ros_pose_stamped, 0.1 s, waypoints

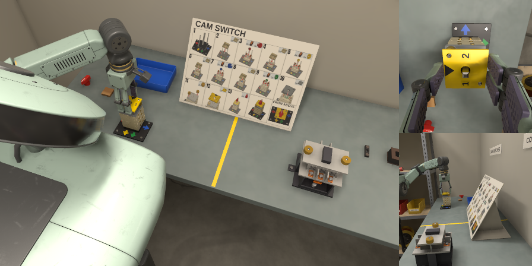R 562 111 132, 0 0 -100, -100 0 0, 58. Base. Camera -18 -299 885, 57 17 -80, 32 -95 2
pose: {position: {x: 0.5622, y: 0.1111, z: 0.1318}, orientation: {x: 0.708, y: -0.706, z: -0.002, w: 0.000}}
gripper: {position: 0.0576}
base: {forward: 0.0000, left: 0.0000, turn_left: 0.000}

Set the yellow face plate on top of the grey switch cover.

pose: {position: {x: 0.5620, y: 0.1108, z: 0.1312}, orientation: {x: 0.712, y: -0.702, z: -0.001, w: 0.000}}
gripper: {position: 0.0658}
base: {forward: -0.0003, left: -0.0003, turn_left: 0.000}
